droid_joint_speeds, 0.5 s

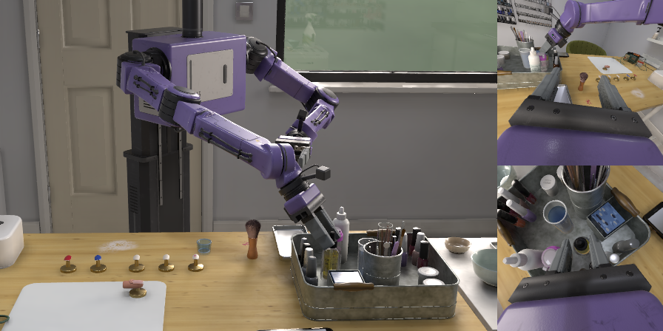R joints 82 23 78 25 102 46 -34, 801 -311 874, 61 18 -77, 28 -96 0, 35. L joints 52 34 102 106 3 7 52, 511 -105 949, 44 -89 -9, -90 -44 0, 72. Torso joints 729. Camera 1590 -1496 1483, -63 72 -30, 75 66 2

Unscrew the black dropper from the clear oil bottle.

[0.00, -0.01, 0.01, -0.02, 0.01, 0.01, -0.02, 1.00, 0.00, 0.00, 0.00, 0.00, 0.00, 0.00, 0.00, 0.23, 0.000]
